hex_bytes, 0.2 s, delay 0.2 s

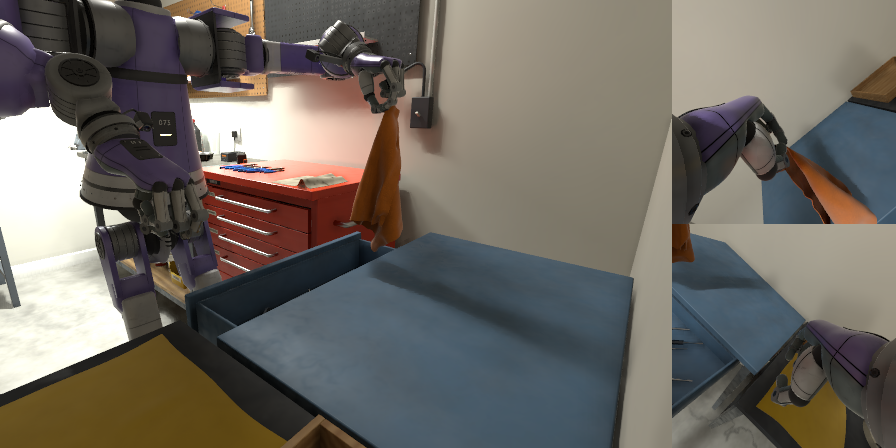R -213 160 453, 6 100 -3, 91 -7 -42, 15, tips 17 26 106, 17 68 108, 6 43 74, -10 40 66. L 97 -10 709, 23 93 -30, -56 37 74, 0, tips 14 -40 106, 19 -51 108, 7 -45 63, -10 -43 56. Base. Camera 1156, 0 28 96, 100 -1 0

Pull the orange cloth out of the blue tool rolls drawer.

6B681481A8407FB7B6D7B8008008008008008008008008008008008007CC6EC87D800744623FFF800800800800800800800800800800800800800800800
